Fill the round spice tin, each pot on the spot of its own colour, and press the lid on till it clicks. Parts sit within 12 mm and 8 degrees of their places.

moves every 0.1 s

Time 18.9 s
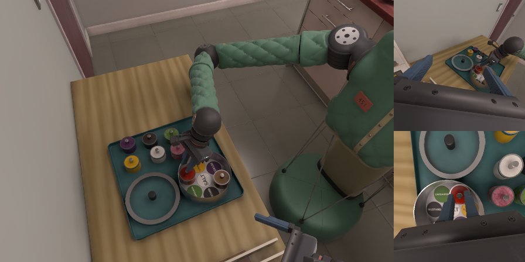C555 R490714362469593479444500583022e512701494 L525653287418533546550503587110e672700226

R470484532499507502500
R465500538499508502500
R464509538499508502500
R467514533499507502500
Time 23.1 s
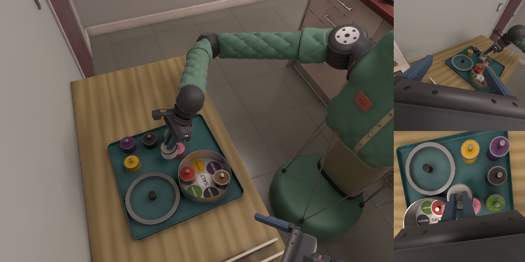C555 R476704376462591480453500588014e514696505 L525653287418533546550503587110e672700226

R549494473500492500500
R548500475499492500500
R545504477499493500500
R537506481500494500500
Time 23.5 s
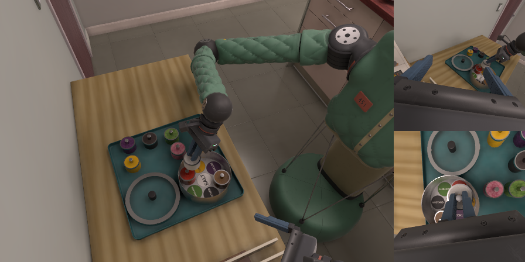C555 R497703365464590475443500582014e512698496 L525653287418533546550503587110e672700226

R528506486500496499500
R520505490500497499500
R509503496
R502500500
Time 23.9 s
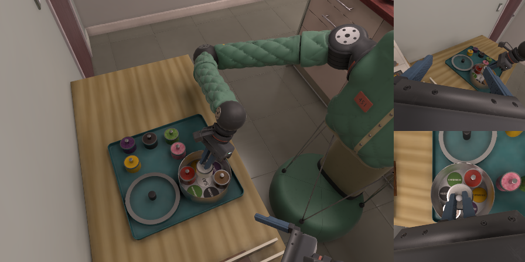C555 R506706360466591474439500580014e512701491 L525653287418533546550503587110e672700226

hold
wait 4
R500498502
hold
hold
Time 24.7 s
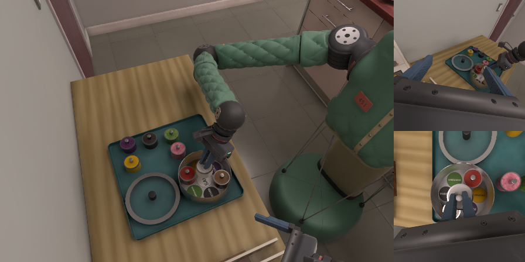C555 R505706360466591474439500580014e512701491 L525653287418533546550503587110e672700226

hold
R501507501
R501517501
R501527501
